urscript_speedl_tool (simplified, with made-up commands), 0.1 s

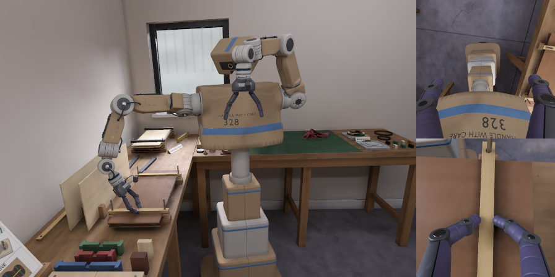R -339 620 1025, 47 88 -2, -5 0 -100, 16, tips 0 -15 145, 0 18 146. L 135 222 1048, 0 100 0, -99 0 -11, 126, tips 0 75 146, 0 -74 147. Base. Camera 688, -1 29 96, 100 5 0

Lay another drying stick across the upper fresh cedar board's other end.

right: speedl(in_tool([0.000, 0.000, 0.000, 0.00, 0.00, 0.00]), a=5)
right: rq_move(224)
right: set_thumb([0.000, -0.041, 0.010])
right: set_index([0.000, 0.061, 0.010])
left: speedl(in_tool([0.000, 0.000, 0.000, 0.00, 0.00, 0.00]), a=5)
left: rq_move(0)
left: set_thumb([0.000, 0.000, 0.000])
left: set_index([0.000, 0.000, 0.000])
set_base([0.000, 0.000, 0.00])
